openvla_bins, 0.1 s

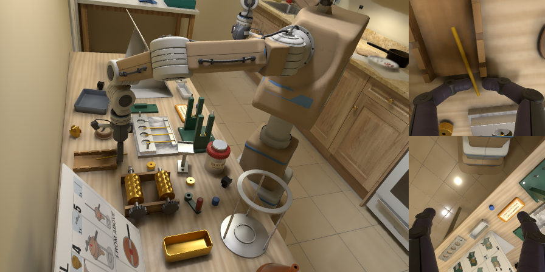R 124 -312 1166, -17 79 59, -52 44 -73, 126, tips 0 -74 146, 0 74 147. L -284 66 957, -18 78 59, -21 -62 75, 13, tips 0 15 130, 0 -15 131. Base. Camera 671, 18 -78 -59

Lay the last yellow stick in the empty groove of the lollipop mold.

128 128 128 128 128 128 255 128 128 128 128 128 128 128 128 128 128 128 128 27 128 128 128 128 128 128 128 128 128
